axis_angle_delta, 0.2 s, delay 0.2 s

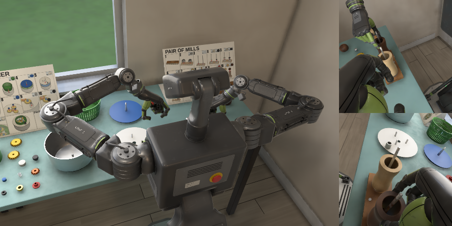R 308 -256 124, -23 9 -97, 35 94 0, 29, tips 17 17 124, 19 77 126, 6 45 63, -10 43 56, -22 42 51. L 302 32 218, -38 1 -92, 3 100 0, 24, tips 17 -19 107, 17 -74 108, 7 -44 74, -10 -41 66, -21 -39 60. Base. Camera -543 343 1079, 68 -30 -67, -35 -94 6

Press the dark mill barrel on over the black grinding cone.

right position: -0.1 -0.1 -0.2; rotation: -0.01 -0.14 0.99 0.1; gripper: 6.6; thumb: -0.1 -2.5 0.0; index: -0.4 2.8 -0.2; middle: 0.0 -0.1 1.0; ring: 0.0 -0.3 0.6; little: 0.1 -0.2 0.8
left position: 0.0 -0.1 0.0; thumb: 0.0 0.0 0.0; index: 0.0 0.0 0.0; middle: 0.0 0.0 0.0; ring: 0.0 0.0 -0.1; little: 0.0 0.0 0.0
base: 0.0 0.0 0.0
